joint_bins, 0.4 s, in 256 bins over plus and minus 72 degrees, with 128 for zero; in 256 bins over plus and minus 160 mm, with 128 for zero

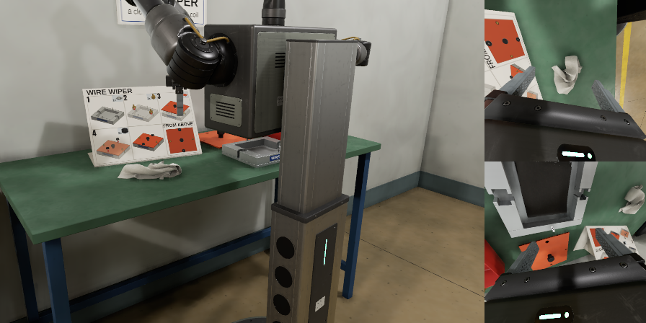R joints 89 84 -85 142 -63 0 140, 377 -338 179, 30 40 -87, -21 91 35, 110. L joints 128 2 -120 116 -48 23 -104, 420 40 225, 0 0 -100, -80 60 0, 110. Torso joints 788. Base. Camera -685 864 481, 66 -68 -31, -71 -70 2

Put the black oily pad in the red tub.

156 107 102 129 125 138 128 255 128 128 128 128 128 128 128 255 127 128 128 128
